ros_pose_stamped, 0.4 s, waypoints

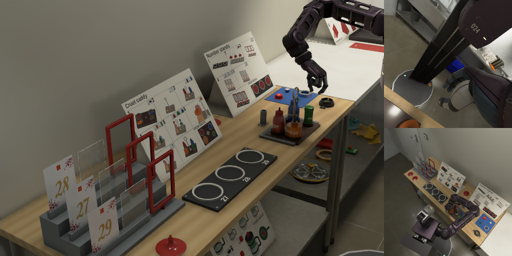R 339 -65 219, 0 0 -100, -94 35 0, 21, tips 13 23 104, 20 56 105, 5 57 105, -8 34 56, -18 33 50. Base. Camera 296 1788 926, 25 -87 -43, -96 -26 -2
pose: {position: {x: 0.3392, y: -0.0651, z: 0.2185}, orientation: {x: -0.571, y: 0.821, z: 0.000, w: 0.001}}
gripper: {position: 0.0209}
thumb: {thumb_x: 0.0130, thumb_y: 0.0228, thumb_z: 0.1041}
index: {index_x: 0.0201, index_y: 0.0560, index_z: 0.1050}
middle: {middle_x: 0.0052, middle_y: 0.0565, middle_z: 0.1052}
ring: {ring_x: -0.0082, ring_y: 0.0341, ring_z: 0.0556}
little: {little_x: -0.0182, little_y: 0.0331, little_z: 0.0502}
base: {forward: 0.0000, left: 0.0000, turn_left: 0.000}

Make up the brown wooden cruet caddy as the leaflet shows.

finished: true
